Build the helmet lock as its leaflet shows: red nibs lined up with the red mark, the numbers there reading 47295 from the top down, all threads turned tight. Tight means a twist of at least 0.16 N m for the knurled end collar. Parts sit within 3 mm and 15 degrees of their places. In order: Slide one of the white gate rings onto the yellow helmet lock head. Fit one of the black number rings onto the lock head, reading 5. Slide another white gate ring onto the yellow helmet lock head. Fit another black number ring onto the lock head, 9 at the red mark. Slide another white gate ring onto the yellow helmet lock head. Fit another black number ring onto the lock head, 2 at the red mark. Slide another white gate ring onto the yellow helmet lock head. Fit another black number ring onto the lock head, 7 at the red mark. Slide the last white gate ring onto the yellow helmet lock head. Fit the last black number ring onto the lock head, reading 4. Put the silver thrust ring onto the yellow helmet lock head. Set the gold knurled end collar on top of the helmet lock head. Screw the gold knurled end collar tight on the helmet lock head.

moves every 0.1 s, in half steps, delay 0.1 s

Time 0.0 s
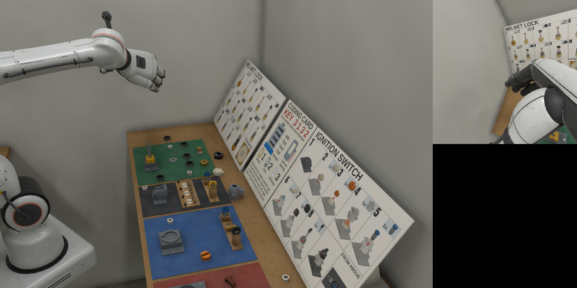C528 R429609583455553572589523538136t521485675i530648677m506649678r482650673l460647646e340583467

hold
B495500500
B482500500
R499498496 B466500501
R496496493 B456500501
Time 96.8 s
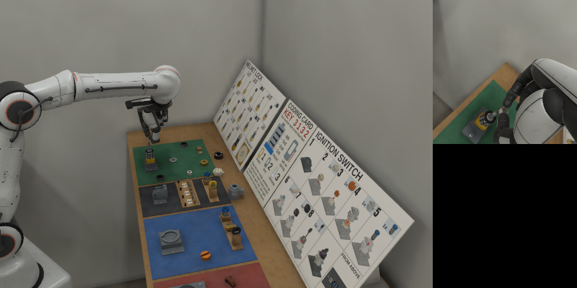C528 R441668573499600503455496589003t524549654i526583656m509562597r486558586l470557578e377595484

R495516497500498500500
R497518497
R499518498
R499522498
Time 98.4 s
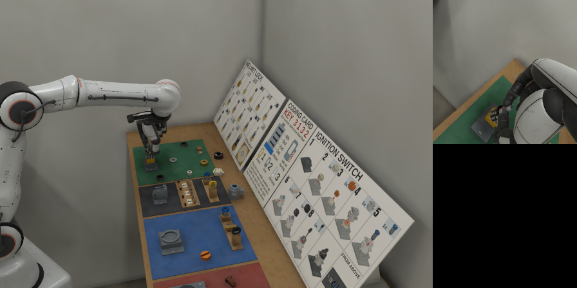C528 R440678572499600503454497589004t524548654i525583657m509562597r486558586l470557578e378595485

R499496498t500497500i499503500
R499492498t500495500i499506500m500500501r500500501l500500501
R499480498500504500500t500489501i499511499m500500503r500500503l500499502
R500468500500510500500t500492501i499509500l501498504
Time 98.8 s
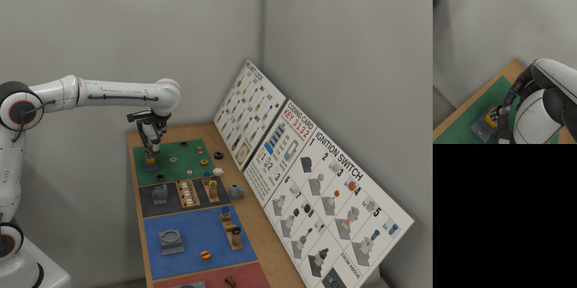C528 R440676572499600503454497589011t524543654i525589656m509562598r486558587l469557579e378595485

R510462511500516500500t500496500m499499506r500500503l501498504
R524464528500522500500m499499505r500500503l500500503
R541492548500526500500m500500504r500500503l500500502
R554522560501528497500r500499502
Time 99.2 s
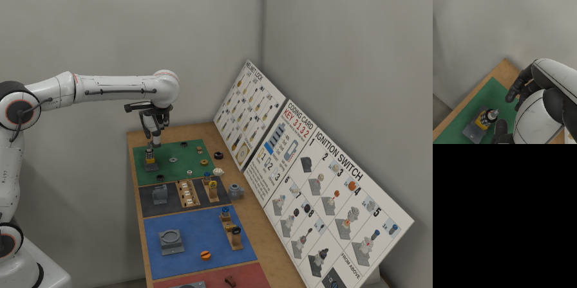C528 R444669577499600503466497594021t524537655i524596657m509561604r486558591l469555583e379596486

R558536567501528497500r500499502l501500501
R558534567501528497500
R558534567503528497500
R558536567503530497500
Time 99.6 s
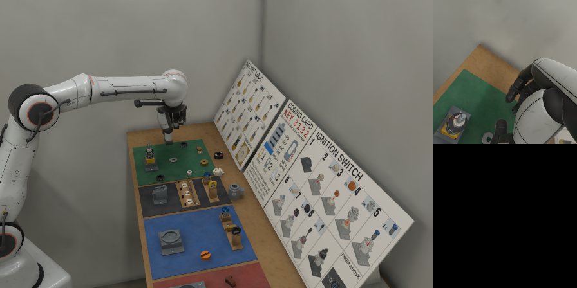C528 R457677591499600502487498599021t524537655i524596657m509562605r486557594l470555584e388603496

R552536561503528497500
R545534555505524496500
R532530540505518496500
R520524523503512495500
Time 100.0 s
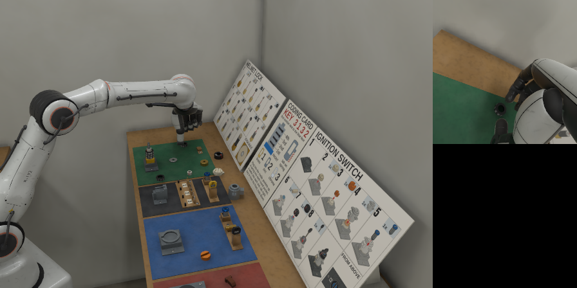C528 R468685604499600502507498600021t524537655i524596657m509562605r486557594l470555584e394610503

R509512510503506495500
hold
hold
hold
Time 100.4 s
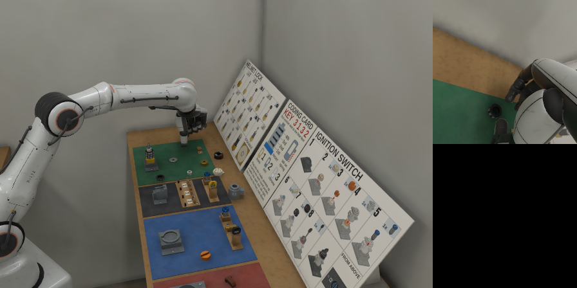C528 R470687607500600503510497599021t524537655i524596657m509562605r486557594l470555584e394610504

R492512503
R487522504
R487522504
R494514502
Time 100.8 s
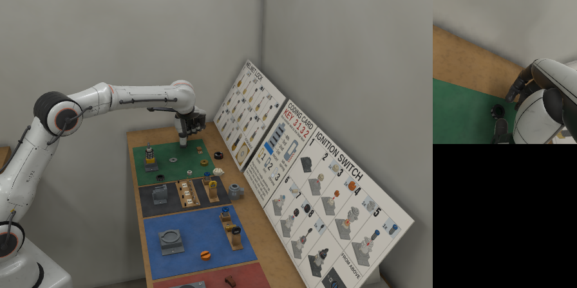C528 R469691608501600503510497599021t524537655i524596657m509562605r486557594l470555584e394610504

R497514499
R499514498
R499506498
hold
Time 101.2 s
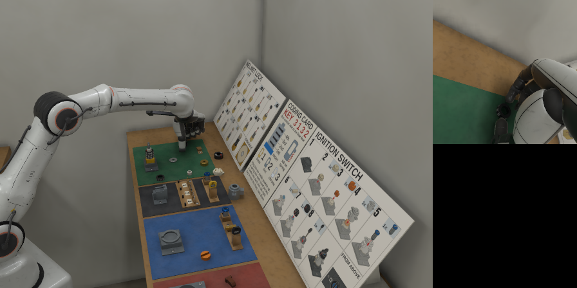C528 R468694608501600503510497599021t524537655i524596656m509562605r486557594l470555584e394610504

hold
Rt500505500i500495500
hold
Ri501495500
Ri501495500
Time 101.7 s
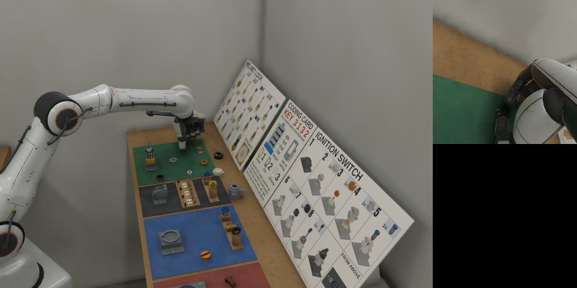C528 R468694608501600503510497599014t524541654i524591656m509562605r486557594l470555584e394610504

Rt500501500i500495500
Rt500497500i499500500
Rt500500499i500499499m500500499r500500498l500501499
Rm500500496r500500496l500501497
R499494498t501503500i501497500m500500495r500500496l501500496
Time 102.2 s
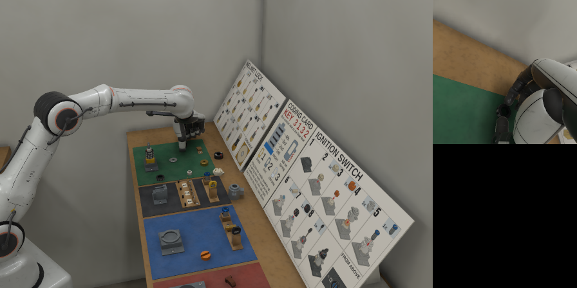C528 R468694608501600503510497599013t524541654i525589656m509562604r486557593l470556584e394610504

R499486498m500500495r500500496l501501496
R499472498500498500500m500500496r500501497
R496458495500492500500t500503499i500497499r500501497l500501498
R485448480500484500500
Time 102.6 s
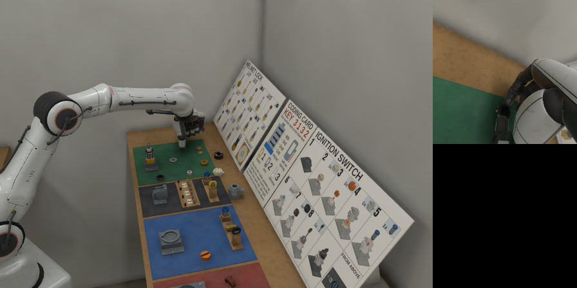C528 R468690608501600503509497600012t524542655i525588657m509562598r486558588l470557579e394609504

R469442458501476502500
R455442441501470502500
R447448429498468501500
R441454425499468503500
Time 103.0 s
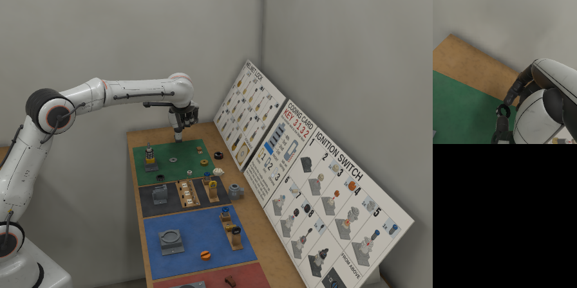C528 R461678598501600504490496599011t524542654i525588657m509562597r486558586l470557578e388603496

R440454421499468503500
R443458424497470503500
R445462428495470504500
R455474439495474504500
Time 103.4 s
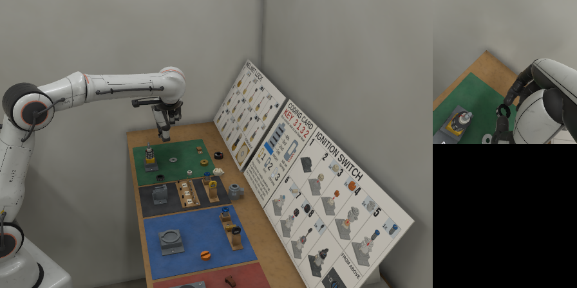C528 R448669582501600505467496594011t524542654i525588657m509562597r486558586l470557578e380596487

R466488454497480505500
R480498471497488505500
hold
R497500497
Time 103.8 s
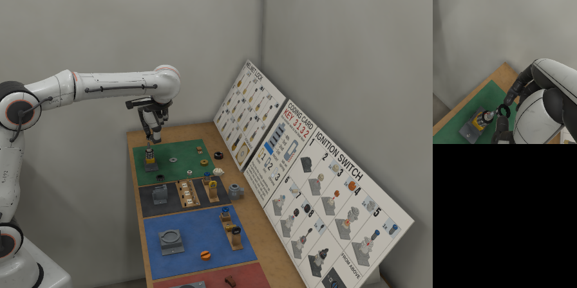C528 R442667573500600504456496590011t524542654i525588657m509562597r486558586l470557578e377595484

hold
R499498498498500501500
R499498498
hold
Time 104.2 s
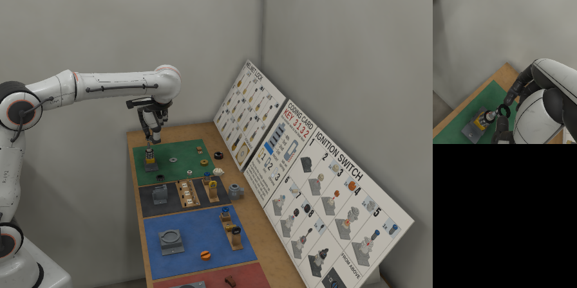C528 R442667573499600503456497590011t524542654i525588657m509562597r486558586l470557578e378595485

hold
R492504496496504499500
R488512496493506498500
R489526497495504497500
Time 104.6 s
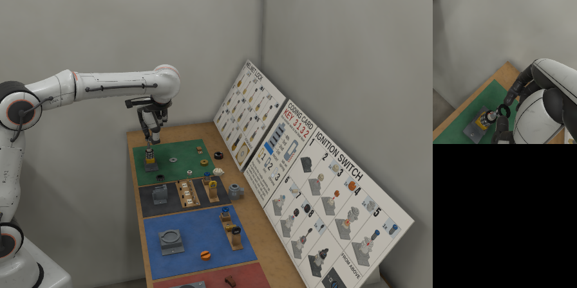C528 R441668573499600500458500591011t524542654i525588657m509562597r486558586l470557578e377595485

R493534498497502499500
R497530497
R499518496
R501508496
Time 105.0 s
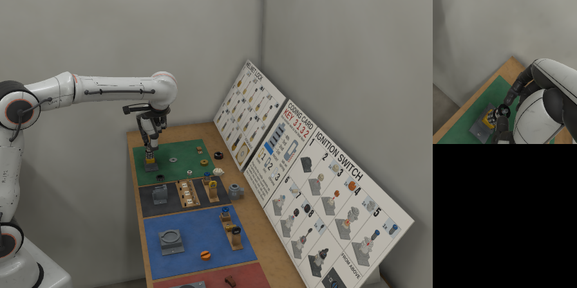C528 R440675573500600499459501591011t524542654i525588657m509562597r486558586l470557578e377595485

hold
R497500497
R493500498
R496500501
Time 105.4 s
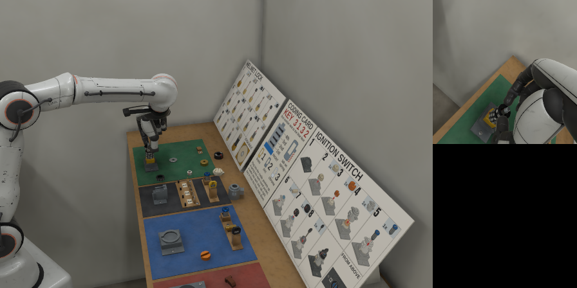C528 R440675572500600499459501591011t524542654i525588657m509562597r486558586l470557578e376595484

R501500504
R505500503
R506498498
R502500493
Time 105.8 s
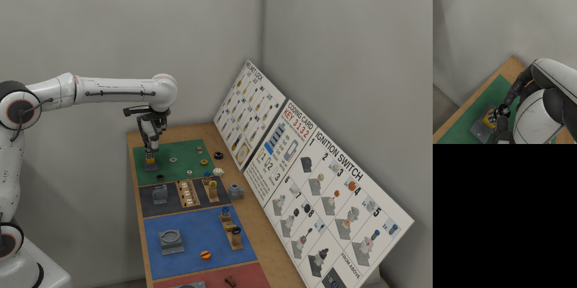C528 R441676573500600499459501591011t524542654i525588657m509562597r486558586l470557578e377595485

R497500492
R492502494
R491502497
R494502502
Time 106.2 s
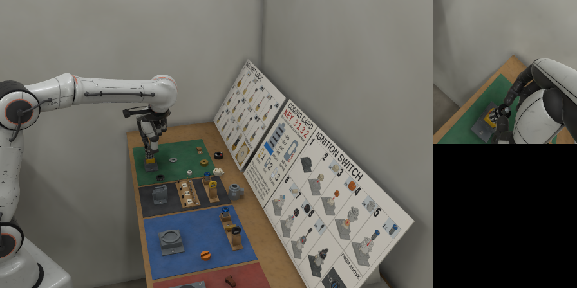C528 R440676572500600499459501591011t524542654i525587656m509562597r486558586l470557578e376595484

R502500506
R508500504
R508500499
R502500493
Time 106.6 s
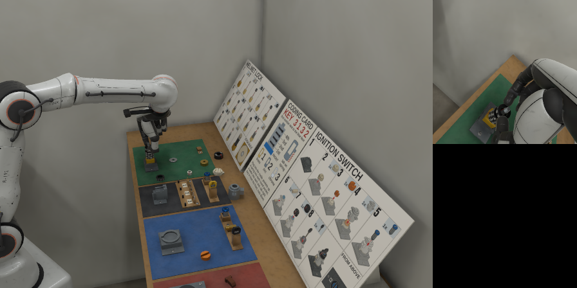C528 R441677573500600499459501591011t524542654i525587656m509562597r486558586l470557578e377595485

R495500491
R491498492
R491498497
R495498504
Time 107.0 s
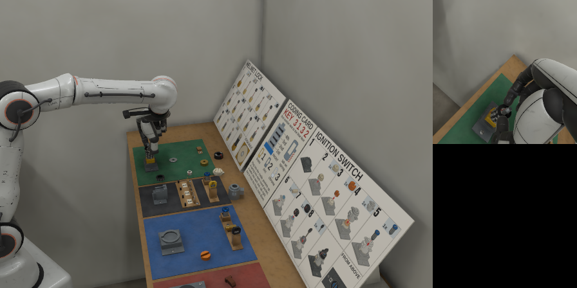C528 R440677572500600499459501591011t524542654i525587656m509562597r486558586l470557578e376595484

R502500506
R508500504500506500500
R508500499500512500500
R503502495502518499500
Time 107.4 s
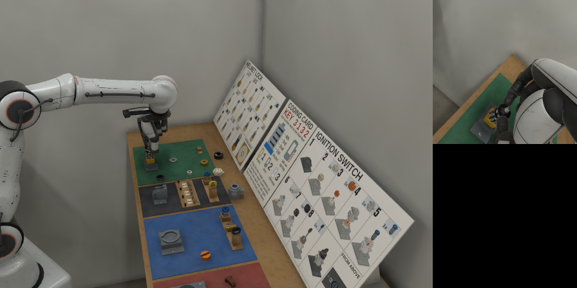C528 R441677573499600498463501593011t524542654i525587656m509562597r486558586l470557578e377595485

R496504493501520497500
R494504494499514498500
R495500497500502500500
R497500499500484500500
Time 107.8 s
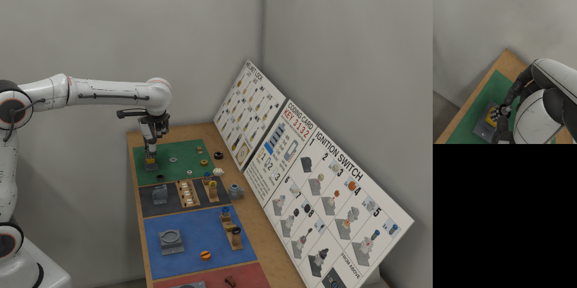C528 R440678573500600499472501596011t524542654i525587656m509562597r486558586l470557578e373593483

R500500500502472499500
R500500500500480500500
hold
hold
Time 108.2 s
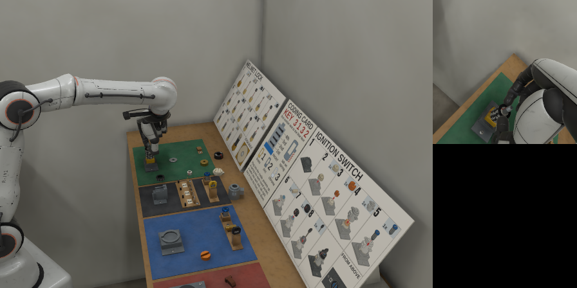C528 R440678573500600499459501591011t524542654i525587656m509562597r486558586l470557578e377595485

hold
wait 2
Rt501502500
R499498498t500501500i500499500
Rt500499500i500501500
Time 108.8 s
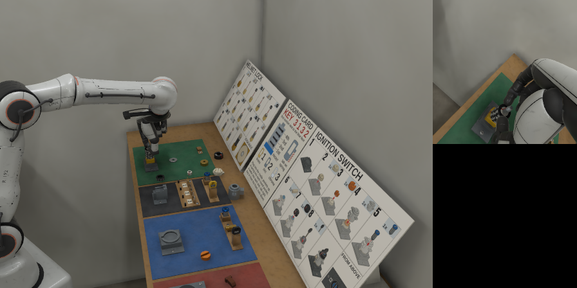C528 R440678573500600499459501591012t524542655i525587657m509562597r486558586l470557578e377595485

R499496498
R499494498t500498500i500502500
R499492498t500498500i500502500
R499488498502506499500i499504500m500500501r500500501l500500501
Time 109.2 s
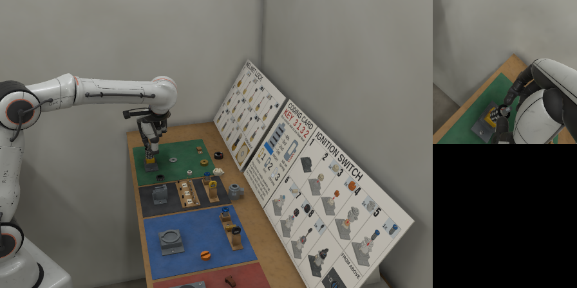C528 R440677573500600499459501591015t524540655i525590657m509562597r486558586l470557578e377595485

R499480496504514499500t500501500m500500504r500500503l500500502
R499466496504522501500m500500506l501498504
R501458496504530501500m500500505r500500503l501498504
R512458492504534499500m499500504r500500503l501499503
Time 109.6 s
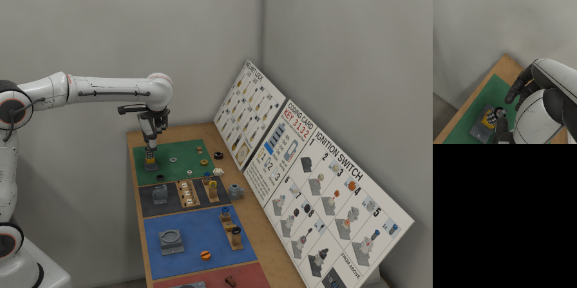C528 R441671573500600501474499597015t524541655i524593657m509562603r486558590l470555582e372593481

R523462486502536499500r500500503l500500502
R532474483497534499500r500500503
R540486480492534496500l500500501
R544488479492536494500
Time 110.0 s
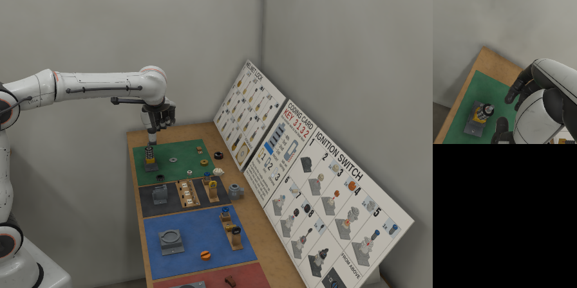C528 R448665569500600499502501600015t524541655i524593657m508562605r486558594l470555584e368591478

R542488480492534494500
R542488480492534494500
R542490482492534494500
R542490480491534492500
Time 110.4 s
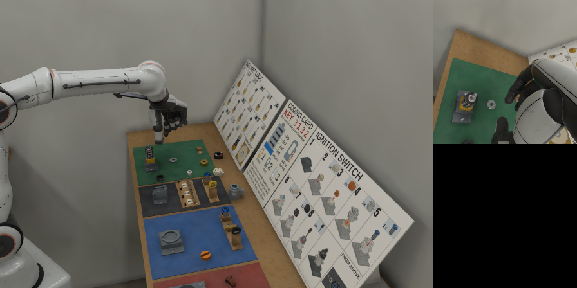C528 R457663565502600493528506596015t524541655i524593657m508562605r486558594l470555585e367591477

R544490479491534490500
R542490480491534490500
R542490480491534490500
R542492480492534490500
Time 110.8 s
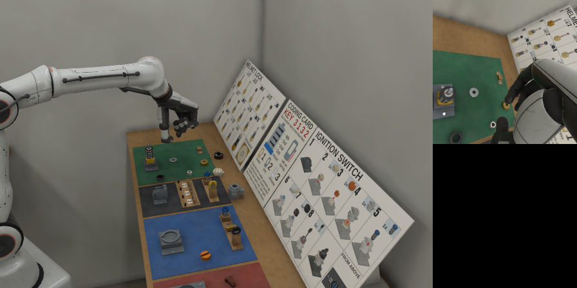C528 R467661560504599486553510584015t524541655i524593657m508562605r486558594l470555585e368591478

R540496480492534490500
R531512486491532490500
R524528490490534489500
R511542494492534488500
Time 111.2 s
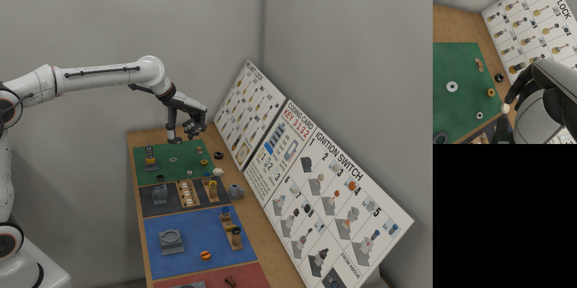C528 R475663556505598479574510567015t524541655i524593657m508562605r486558594l470555585e369592480

R501548497491532486500
R496548499489532487500
R496550499491532486500
R496548499491532486500
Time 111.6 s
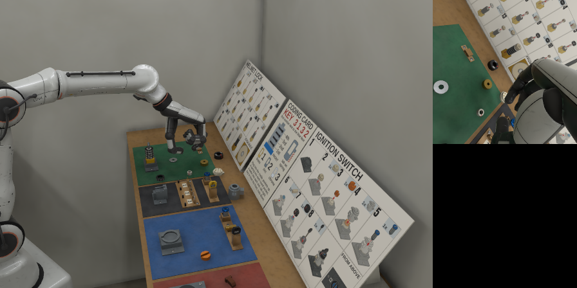C528 R475674556507596473589506545015t524541655i524593657m508562605r486558594l470555585e369593483

R496550499492532488500
R496548501492530488500
R498542501492526488500
R498530501492520490500
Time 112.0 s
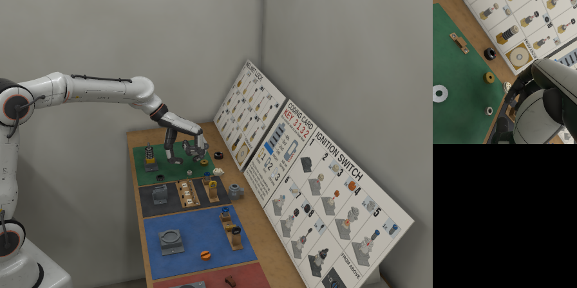C528 R475684556509594467597499523015t524541655i524593657m508562605r486558594l470555585e372595490

R497522499495514491500
hold
hold
R499498498
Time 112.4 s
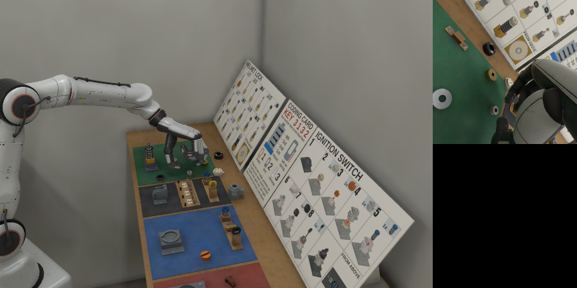C528 R475687556510593464598496517015t524541655i524593657m508562605r486558594l470555585e373596492

hold
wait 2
R501512497500502500500i500499500
R505524496t501503499i501496499m500500499r500500498l501500499
R505524496t501500500i500499500m500500501r500499500l501500500
